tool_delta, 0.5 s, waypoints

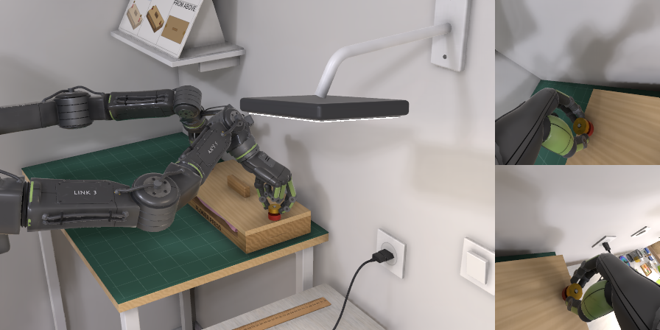R 42 712 1383, 0 100 1, 96 1 -29, 22, tips 17 28 124, 24 64 124, 5 66 125, -10 40 59, -22 40 54. L -129 713 1671, -1 100 0, -19 0 -98, 25, tips 15 -26 124, 24 -65 126, 6 -65 125, -10 -40 66, -21 -39 60. Base. Camera 805, -1 40 92, 100 3 0

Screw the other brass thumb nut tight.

R499499500500501382508t499496500i500504500m500504500r499500500l500500500 L499501501499500618481t503470490i498516494m499512495r500499495l501499495 B500500500
